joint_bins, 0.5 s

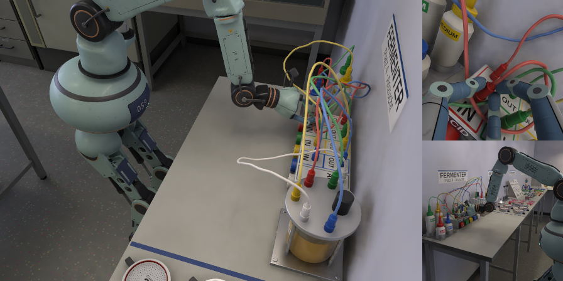R joints 3 51 108 -21 -62 89, 667 44 109, 93 27 -27, 31 -94 12, 13, tips 0 -19 145, 10 8 142, -9 8 143. Torso joints 289. Base. Camera 602 -827 756, -23 69 -69, 95 31 -1

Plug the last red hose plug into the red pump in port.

128 128 128 128 128 128 76 128 127 127 128 128 127 129 127 127 128 128 128 128
